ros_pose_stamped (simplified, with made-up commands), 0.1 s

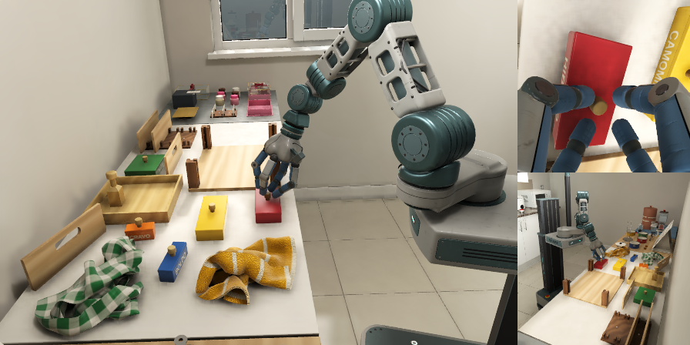R 542 -36 71, 35 21 -91, 92 -28 29, 33, tips 0 -26 157, 26 0 158, 0 26 157, -25 0 158. Base. Camera 288 891 575, 26 -86 -43, -96 -27 -4
pose: {position: {x: 0.5417, y: -0.0355, z: 0.0707}, orientation: {x: 0.771, y: 0.601, z: 0.207, w: 0.025}}
gripper: {position: 0.0327}
thumb: {thumb_x: 0.0000, thumb_y: -0.0259, thumb_z: 0.1573}
index: {index_x: 0.0255, index_y: 0.0000, index_z: 0.1577}
middle: {middle_x: 0.0000, middle_y: 0.0258, middle_z: 0.1573}
ring: {ring_x: -0.0254, ring_y: 0.0000, ring_z: 0.1576}
base: {forward: 0.0000, left: 0.0000, turn_left: 0.000}

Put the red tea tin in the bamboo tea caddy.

pose: {position: {x: 0.5420, y: -0.0350, z: 0.0615}, orientation: {x: 0.771, y: 0.601, z: 0.207, w: 0.026}}
gripper: {position: 0.0334}
thumb: {thumb_x: 0.0000, thumb_y: -0.0261, thumb_z: 0.1574}
index: {index_x: 0.0259, index_y: 0.0000, index_z: 0.1578}
middle: {middle_x: 0.0000, middle_y: 0.0264, middle_z: 0.1578}
ring: {ring_x: -0.0261, ring_y: 0.0000, ring_z: 0.1578}
